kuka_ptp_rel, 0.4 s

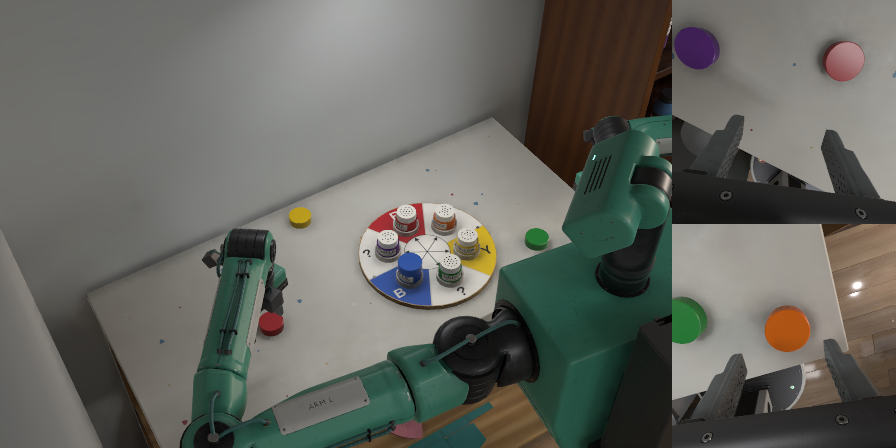R joints 95 64 -101 130 -92 83 -113, 432 -268 78, 0 1 -100, -1 -100 -1, 69. L joints 98 93 -93 122 93 -94 60, 404 486 134, 0 -1 -100, 51 -86 1, 70. Torso joints 574. Base. Camera -598 686 1465, 65 -23 -73, -38 -92 -4

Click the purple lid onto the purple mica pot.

R: PTP_REL {A1 0.07, A2 -0.01, A3 0.04, A4 -0.03, A5 0.11, A6 0.06, A7 -0.03}
L: PTP_REL {A1 0.37, A2 7.29, A3 -4.49, A4 -7.33, A5 -3.65, A6 3.28, A7 -14.72}
